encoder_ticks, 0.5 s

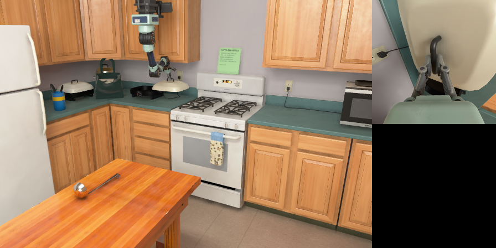R joints -13 22 92 -6 -89 -78, 548 104 1156, 44 0 -90, -90 0 -44, 11. Torso joints 548. Base. Camera -2205 -1543 1661, 84 45 -30, 47 -88 0
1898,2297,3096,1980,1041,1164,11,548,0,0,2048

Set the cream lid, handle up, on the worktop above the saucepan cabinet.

1897,2297,3097,1980,1040,1163,0,549,2,-161,2049
